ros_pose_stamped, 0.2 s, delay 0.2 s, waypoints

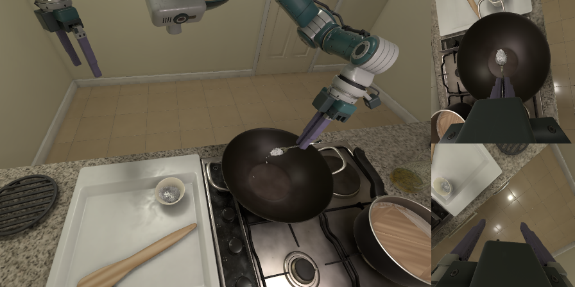R 345 -94 290, 0 0 -100, 0 -100 0, 80. L 148 470 189, 32 -14 -94, -73 -66 -15, 6. Camera 562 460 575, -54 -34 -77, -57 82 4
right_pose: {position: {x: 0.3451, y: -0.0936, z: 0.2895}, orientation: {x: 1.000, y: 0.000, z: 0.000, w: 0.000}}
right_gripper: {position: 0.0800}
left_pose: {position: {x: 0.1481, y: 0.4699, z: 0.1887}, orientation: {x: -0.895, y: 0.410, z: -0.177, w: 0.004}}
left_gripper: {position: 0.0060}

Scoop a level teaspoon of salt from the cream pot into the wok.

right_pose: {position: {x: 0.3450, y: -0.0936, z: 0.2888}, orientation: {x: 1.000, y: 0.000, z: 0.000, w: 0.000}}
left_pose: {position: {x: 0.1675, y: 0.4736, z: 0.1887}, orientation: {x: -0.801, y: 0.539, z: -0.104, w: 0.240}}
left_gripper: {position: 0.0000}
